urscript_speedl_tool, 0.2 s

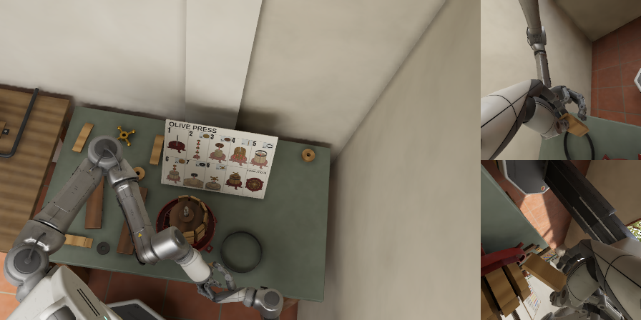R 71 1573 326, -62 -9 78, -74 39 -54, 48, tips 13 19 134, 26 83 136, 6 83 136, -11 44 70. L 47 1522 321, 23 92 30, -62 -10 78, 5, tips 17 -40 134, 25 -62 135, 7 -61 135, -11 -47 60. Base. Camera 1769, 10 90 43, 99 -11 0

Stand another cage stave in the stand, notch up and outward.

speedl(in_tool([0.001, 0.002, -0.090, 0.00, 0.00, 0.00]), a=5) # right
rq_move(137) # right
set_thumb([0.000, 0.000, 0.000]) # right
set_index([0.000, 0.000, 0.000]) # right
set_middle([0.005, 0.000, 0.000]) # right
set_ring([0.000, 0.000, 0.000]) # right
speedl(in_tool([0.000, 0.000, 0.000, 0.00, 0.00, 0.00]), a=5) # left
rq_move(255) # left
set_thumb([0.000, 0.000, 0.000]) # left
set_index([0.000, 0.000, 0.000]) # left
set_middle([0.000, 0.000, 0.000]) # left
set_ring([0.000, 0.000, 0.000]) # left
set_base([0.000, 0.000, 0.00])
